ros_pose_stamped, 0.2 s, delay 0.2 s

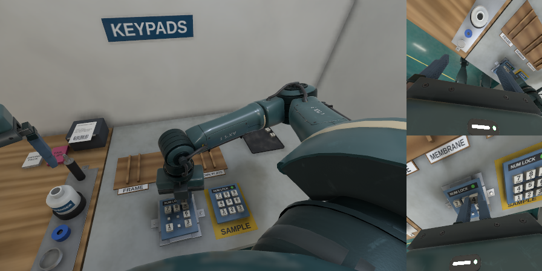R 331 -172 66, 0 -1 -100, -53 -85 0, 17. L 452 94 273, 0 0 -100, 0 -100 0, 110. Base. Head -39 42. Camera 95 -52 540, 58 -46 -67, -62 -78 0
right_pose: {position: {x: 0.3314, y: -0.1715, z: 0.0658}, orientation: {x: 0.961, y: -0.277, z: 0.001, w: 0.003}}
right_gripper: {position: 0.0170}
left_pose: {position: {x: 0.4523, y: 0.0945, z: 0.2733}, orientation: {x: -1.000, y: 0.000, z: 0.000, w: 0.000}}
left_gripper: {position: 0.1100}
base: {forward: 0.0000, left: 0.0000, turn_left: 0.000}
head: {pan: -0.674, tilt: 0.734}

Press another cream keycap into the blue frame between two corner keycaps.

right_pose: {position: {x: 0.3244, y: -0.1150, z: 0.0612}, orientation: {x: 0.974, y: -0.224, z: 0.005, w: -0.001}}
right_gripper: {position: 0.0087}
left_pose: {position: {x: 0.4520, y: 0.0946, z: 0.2733}, orientation: {x: -1.000, y: 0.000, z: 0.000, w: 0.000}}
base: {forward: 0.0000, left: 0.0001, turn_left: 0.000}
